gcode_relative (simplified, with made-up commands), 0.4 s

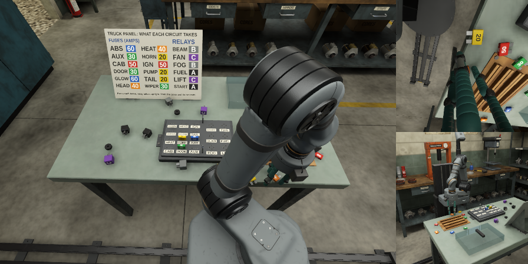R 281 -86 17, 0 -1 -100, 42 91 -1, 46. Base. Head 2 54. Camera 14 171 646, 59 2 -81, 3 -100 0

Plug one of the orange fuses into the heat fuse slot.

G91 G1 X-0.4 Y0.2 Z-3.8 A0.1 B0.1 C0.0 S32.0
